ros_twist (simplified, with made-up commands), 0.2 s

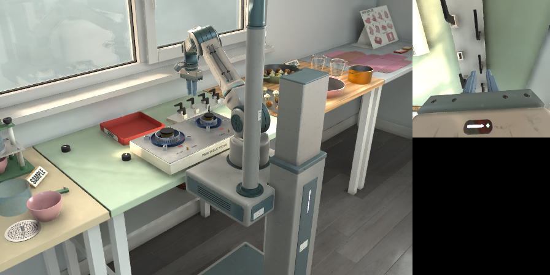R 651 -245 96, -1 0 -100, 99 12 -1, 22. Base. Camera -801 1013 795, 66 -61 -44, -69 -73 -1

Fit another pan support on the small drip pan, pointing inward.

twist: {linear: {x: -0.003, y: 0.003, z: -0.062}, angular: {x: 0.00, y: 0.00, z: 0.00}}
gripper: {position: 0.022}
cmd_vel: {linear: {x: 0.000, y: 0.000}, angular: {z: 0.00}}
